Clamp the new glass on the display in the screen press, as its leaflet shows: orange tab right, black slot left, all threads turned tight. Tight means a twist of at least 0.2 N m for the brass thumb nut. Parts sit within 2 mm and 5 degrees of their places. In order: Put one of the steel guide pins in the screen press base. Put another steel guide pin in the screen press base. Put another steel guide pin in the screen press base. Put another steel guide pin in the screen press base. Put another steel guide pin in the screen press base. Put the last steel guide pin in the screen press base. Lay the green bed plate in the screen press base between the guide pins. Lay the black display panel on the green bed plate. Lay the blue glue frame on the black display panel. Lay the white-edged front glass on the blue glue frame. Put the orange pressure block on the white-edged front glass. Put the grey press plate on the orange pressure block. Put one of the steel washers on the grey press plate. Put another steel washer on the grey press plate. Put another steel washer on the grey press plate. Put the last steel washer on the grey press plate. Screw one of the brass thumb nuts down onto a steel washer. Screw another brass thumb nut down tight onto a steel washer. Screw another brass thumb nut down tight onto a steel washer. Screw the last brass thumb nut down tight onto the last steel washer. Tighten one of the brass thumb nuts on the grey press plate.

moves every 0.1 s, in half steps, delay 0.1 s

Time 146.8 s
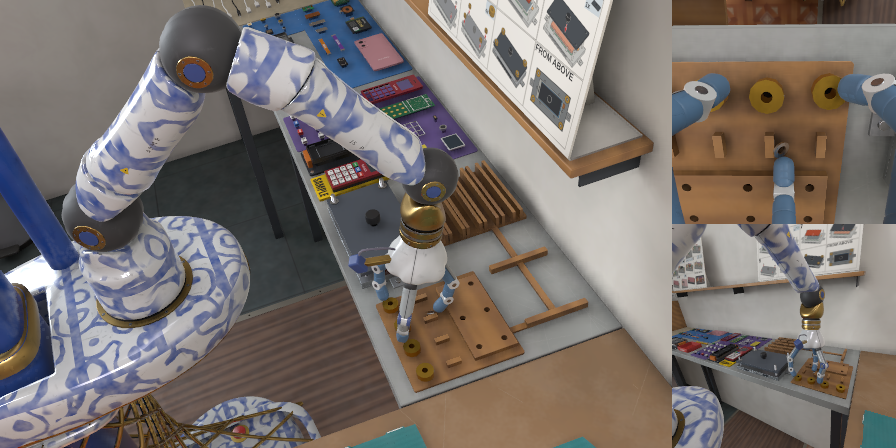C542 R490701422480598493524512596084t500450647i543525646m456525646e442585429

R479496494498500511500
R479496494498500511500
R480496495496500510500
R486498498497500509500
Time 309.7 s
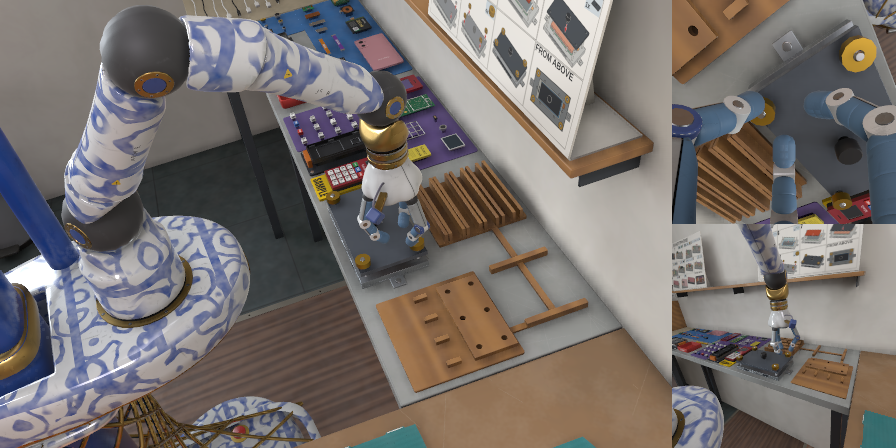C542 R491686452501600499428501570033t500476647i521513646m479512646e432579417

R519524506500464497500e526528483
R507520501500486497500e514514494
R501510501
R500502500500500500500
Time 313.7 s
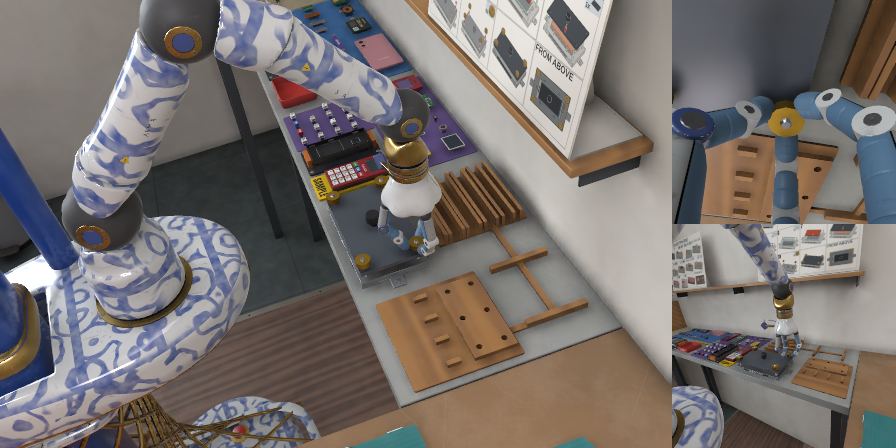C542 R496695453499600501599501489019t500483646i517506646m487511645e437579437

R503498500499552499500i473492485m517484488
R503496500500552500500
R503496500500552500500t501518490i473496486m516481487
R501496499500552500500
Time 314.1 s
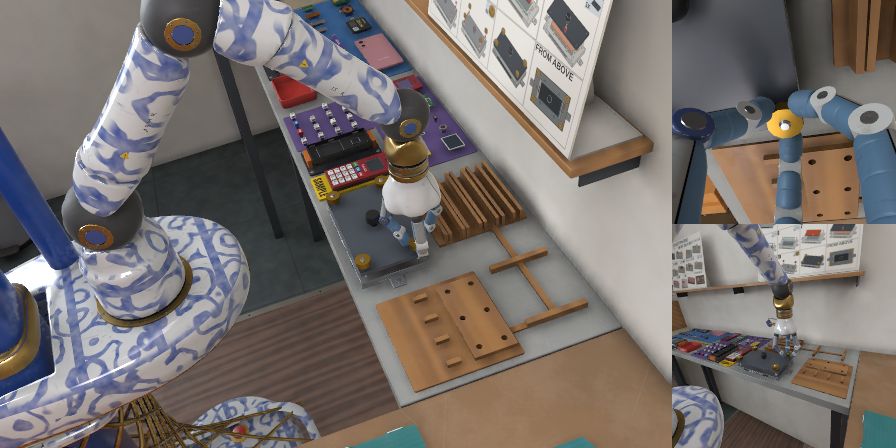C542 R496695454499600501589501454018t500484646i517502645m488513645e436579440

R503496497499552499500t501518490i473499486m515478487
R503496497499552499500
R501496496500550500500t501518490i473501486m514477486
R501496496500538500500
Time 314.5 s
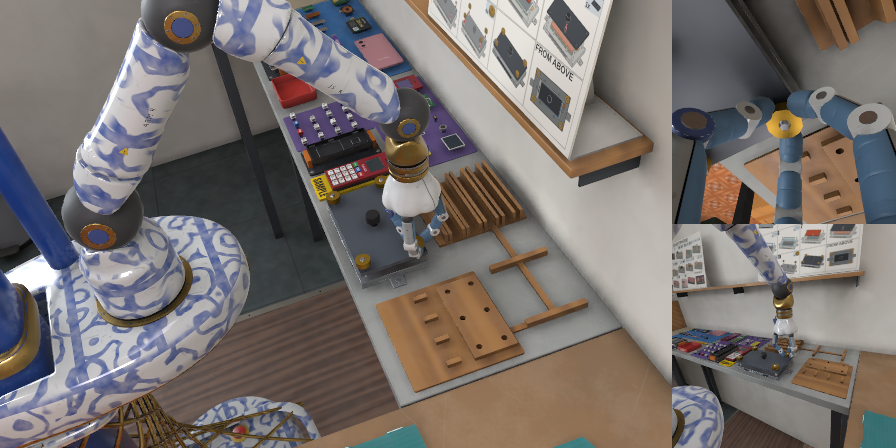C542 R496695454499600501565501424018t500484646i516502645m488513646e436579444

R500496497499526499500t501518490i472503486m514475486
R500496497499520499500
R501496496500518500500t501518490i471504486m513473486
R500500500500500500500
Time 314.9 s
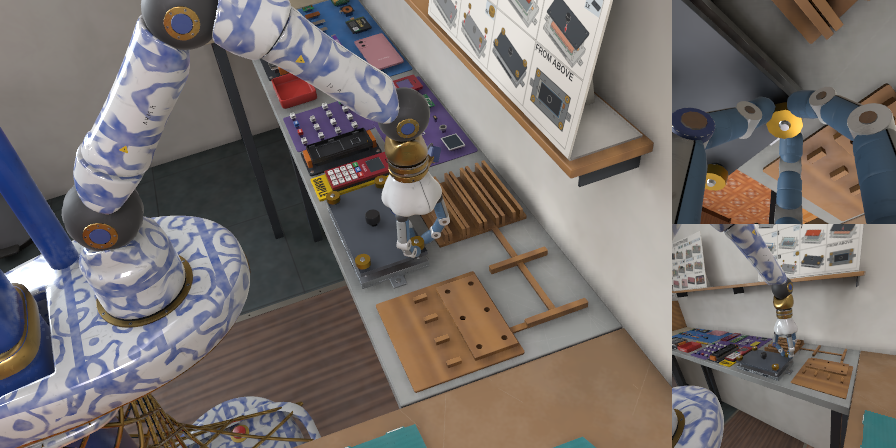C542 R496695454499600501550501413018t500484646i516502645m488513646e436579445

Rt501518490i471505486m512472485
Rt501518490i471506486m513471485
Rt501518490i471505486
Rt501518490
Rt501516491i474501487m515475485
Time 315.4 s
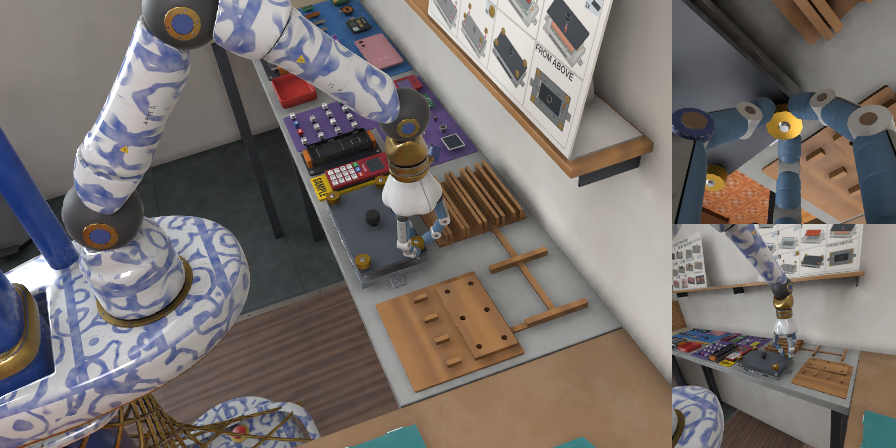C542 R497695454499600501552501415017t500484646i515503645m486513646e436579445

Rt501507497i489499496m508490495
Rt500499500i500501500m500500501
Rt500499500i500501500m499500500
Rt500499500i500502500m497500500
Rt500498500i500503500
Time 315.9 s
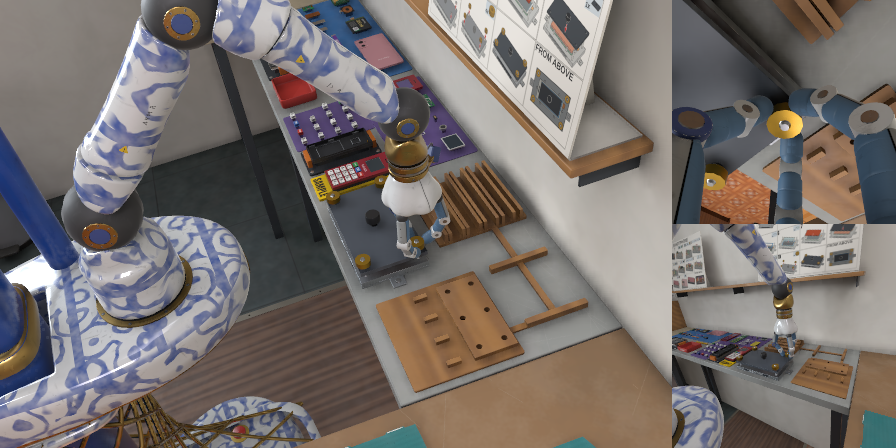C542 R496695454499600501552501414022t500482646i518502646m486515646e436579445

Rt500497500i502504500m496501500
Rt500494500i504507500m494500500
Ri505508500m495499500
Ri502506501m497498500
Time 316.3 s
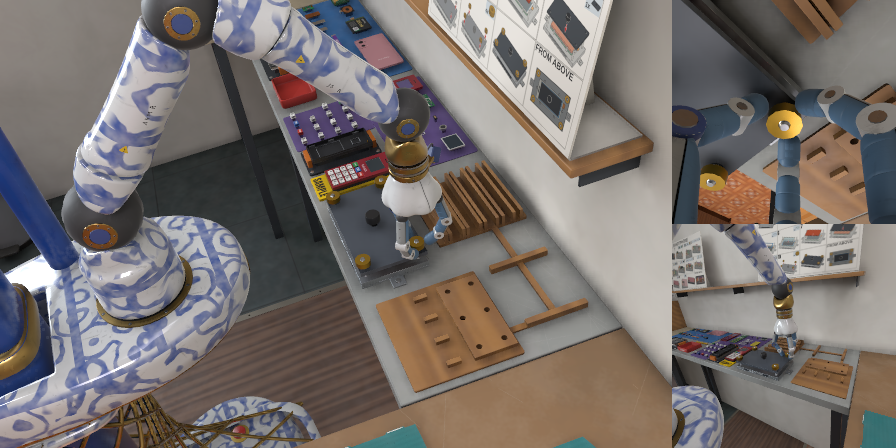C542 R496695454499600501551501414030t500477646i520508646m481515646e436579445

R500498500m498498500
R499482499t500499500
R499460499t500498500i501501500m498500500
R487438496t500492500i506504500m494503500
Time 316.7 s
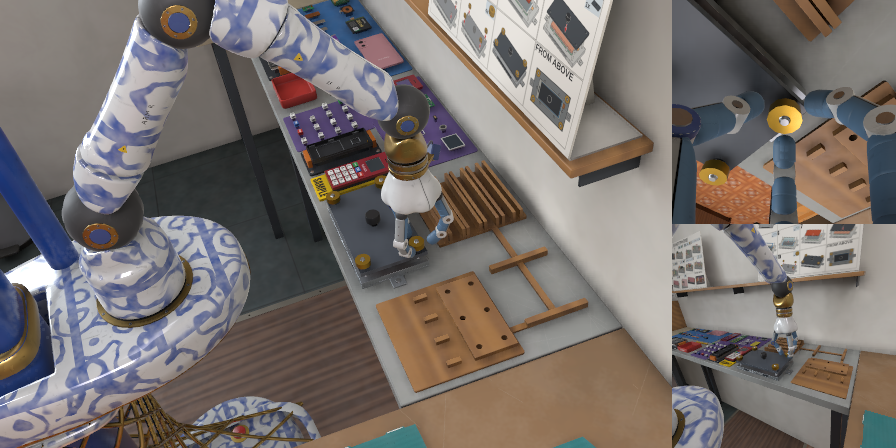C542 R496693454499600501551501414034t500475646i522512647m479513646e435579445

R476422494m493504500
R463416490
R457416487
R456420489501500501500
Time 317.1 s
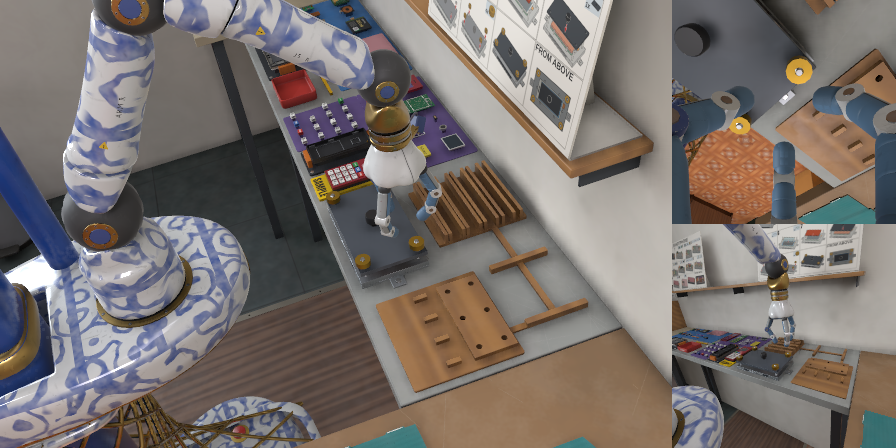C542 R490676452500600501552501414048t500468646i528516647m472516646e424571444

R459424489
R467442491
R479460494
R490480496
